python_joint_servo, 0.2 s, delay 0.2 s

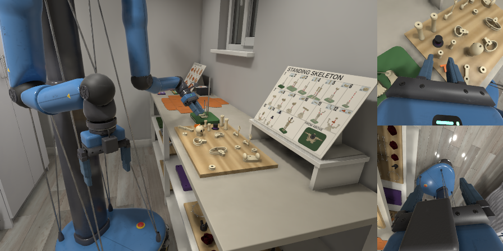R joints 5 -20 125 0 -105 18, 306 -235 138, -1 0 -100, -38 -92 0, 94. L joints 87 -3 90 47 -93 83, 260 517 97, 72 -13 -68, -18 -98 0, 35. Torso joints 765. Base. Camera 709 -600 466, -39 85 -35, 90 43 2
right.servo_j([0.083, -0.346, 2.177, -0.002, -1.836, 0.311])
right.gripper.move(0.094)
left.servo_j([1.511, -0.059, 1.572, 0.813, -1.616, 1.445])
left.gripper.move(0.035)
torso.move(0.765)
base.move(0.000, 0.000, 0.000)

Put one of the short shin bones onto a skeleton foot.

left.servo_j([1.471, -0.057, 1.532, 0.816, -1.561, 1.445])
